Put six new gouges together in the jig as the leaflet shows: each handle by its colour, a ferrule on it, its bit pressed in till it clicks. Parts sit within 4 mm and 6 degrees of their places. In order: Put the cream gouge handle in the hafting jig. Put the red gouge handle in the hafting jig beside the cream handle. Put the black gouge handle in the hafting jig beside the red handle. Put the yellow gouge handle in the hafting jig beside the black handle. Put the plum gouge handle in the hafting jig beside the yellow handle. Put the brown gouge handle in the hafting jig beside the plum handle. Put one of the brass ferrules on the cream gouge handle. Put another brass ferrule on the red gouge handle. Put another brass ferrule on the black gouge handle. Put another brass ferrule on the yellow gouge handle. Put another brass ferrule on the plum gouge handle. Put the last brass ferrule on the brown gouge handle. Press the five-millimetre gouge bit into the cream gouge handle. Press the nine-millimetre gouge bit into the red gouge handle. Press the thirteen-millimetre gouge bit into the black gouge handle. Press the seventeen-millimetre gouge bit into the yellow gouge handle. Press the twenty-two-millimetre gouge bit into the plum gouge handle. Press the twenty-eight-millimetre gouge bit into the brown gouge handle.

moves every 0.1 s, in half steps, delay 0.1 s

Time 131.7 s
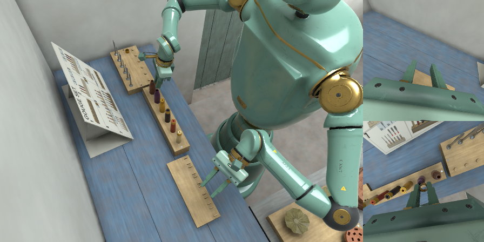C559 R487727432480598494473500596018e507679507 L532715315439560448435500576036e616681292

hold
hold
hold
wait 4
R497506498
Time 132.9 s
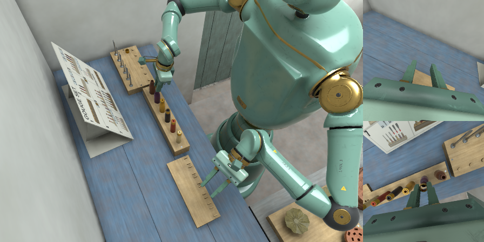C559 R487729430480598494473500596018e507681505 L532715315439560448435500576036e616681292

R500510500
R500512500
R500514500
R500514500
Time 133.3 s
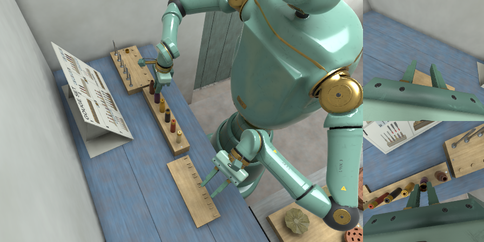C559 R486732430480598494473500596018e507682505 L532715315439560448435500576036e616681292

R500514500
R502512501
R502508501
R500504500
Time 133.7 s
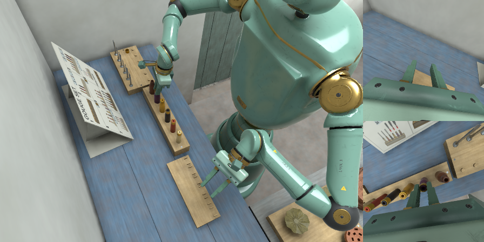C559 R486735430480598494473500596018e508683505 L532715315439560448435500576036e616681292

hold
hold
R500502500500500500514
R500502500500500500508
hold
